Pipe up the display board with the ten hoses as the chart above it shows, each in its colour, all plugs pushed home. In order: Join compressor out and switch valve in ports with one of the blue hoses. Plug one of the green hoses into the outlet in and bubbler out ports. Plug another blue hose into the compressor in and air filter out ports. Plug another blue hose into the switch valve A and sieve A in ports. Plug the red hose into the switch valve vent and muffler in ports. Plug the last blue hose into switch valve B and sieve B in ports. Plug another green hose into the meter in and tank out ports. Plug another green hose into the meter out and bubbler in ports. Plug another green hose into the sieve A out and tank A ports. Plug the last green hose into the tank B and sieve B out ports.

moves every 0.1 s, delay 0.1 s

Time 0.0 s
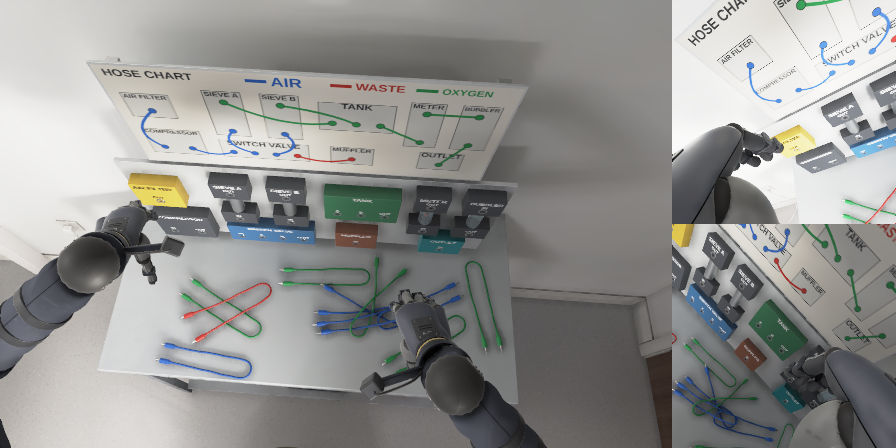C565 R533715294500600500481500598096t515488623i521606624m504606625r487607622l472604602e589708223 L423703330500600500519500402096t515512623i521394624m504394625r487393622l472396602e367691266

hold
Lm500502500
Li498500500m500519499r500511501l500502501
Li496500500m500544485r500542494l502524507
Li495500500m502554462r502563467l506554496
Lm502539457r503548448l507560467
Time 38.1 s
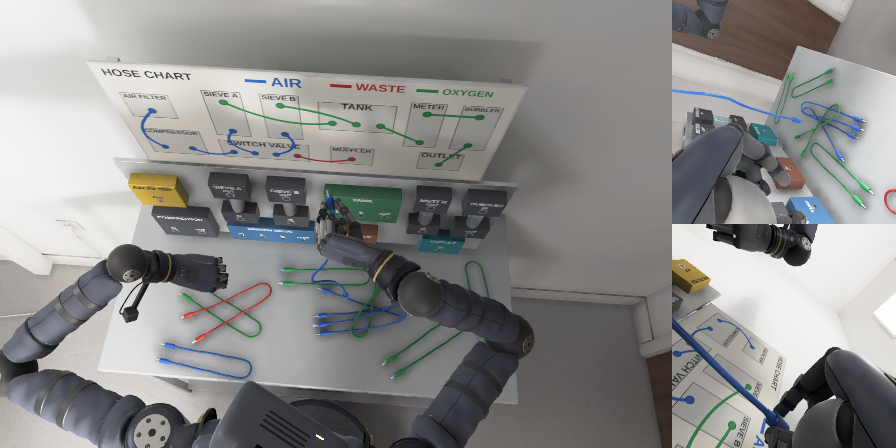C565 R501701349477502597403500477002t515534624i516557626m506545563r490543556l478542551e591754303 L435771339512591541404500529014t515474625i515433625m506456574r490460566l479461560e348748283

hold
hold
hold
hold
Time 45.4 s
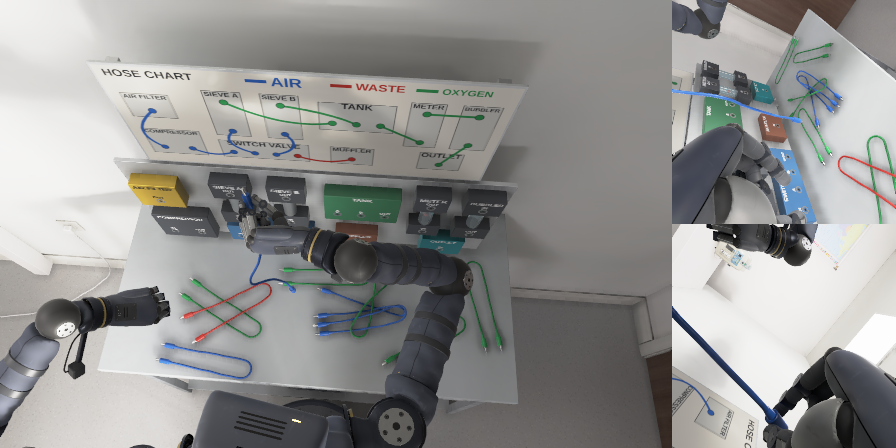C565 R465701350449502586414500449002t517534624i517558626m506545563r490543556l478542551e564754333 L404771321499591542400500499014t515474625i515433625m506456574r490460566l479461560e338748241

hold
Rt499516495i502484494
hold
hold
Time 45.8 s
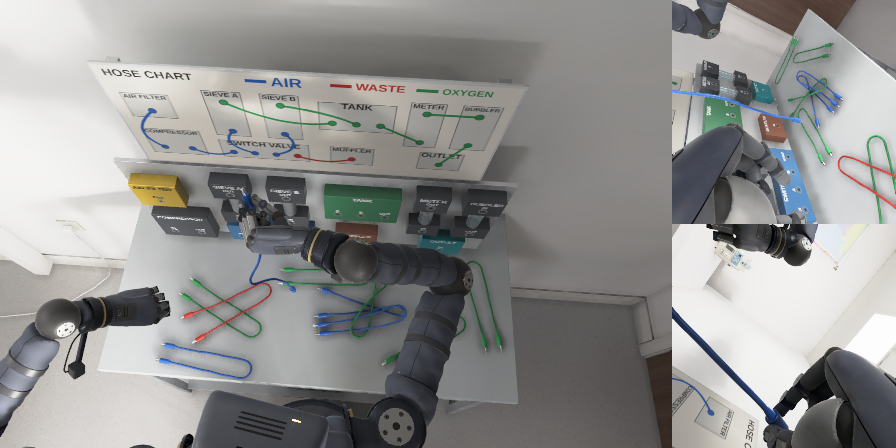C565 R465701350449502586414500449002t516534624i516558626m506545563r490543556l478542551e564754333 L404771321499591542400500499014t515474625i515433625m506456574r490460566l479461560e338748241

hold
hold
hold
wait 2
L505503503498499500500t500505499i500495500
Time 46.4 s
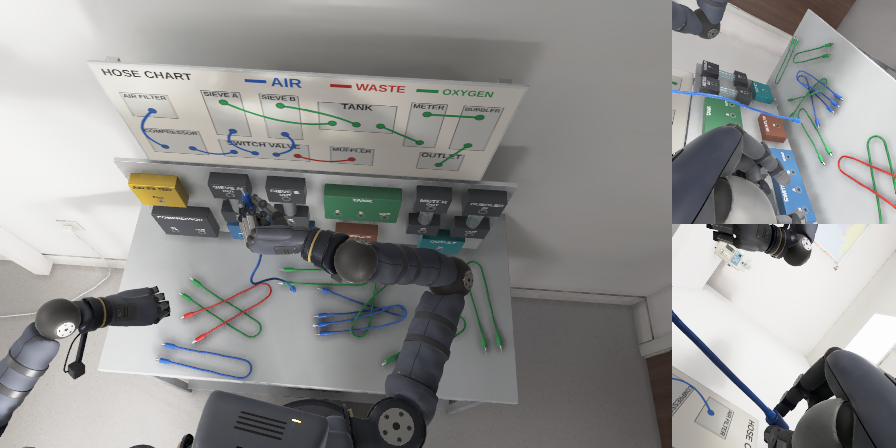C565 R465701350449502586414500449002t516534624i516558626m506545563r490543556l478542551e564754333 L404771321499591542400500499014t515474625i515433625m506456574r490460566l479461560e338748241

L512507507495497499500
L521513513490495498500t500504500
L530519519486494498500
L537524524483492497500
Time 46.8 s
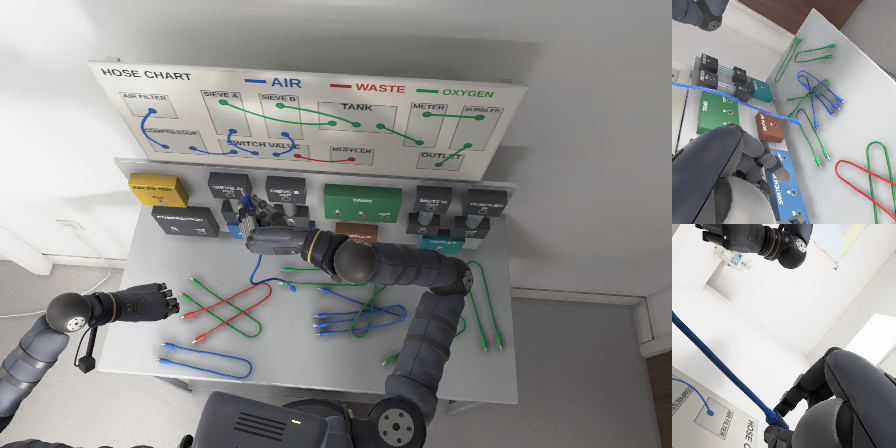C565 R465701350449501586414500449002t516534624i516558626m506545563r490543556l478542551e564754333 L410775324499595532400501494021t515478624i515428625m506456574r490460566l479461560e340751255

L542527527481491496500
L544529527481490494500e523513553
L544529527481490493500e526513548
L543529527481491493500e529514545
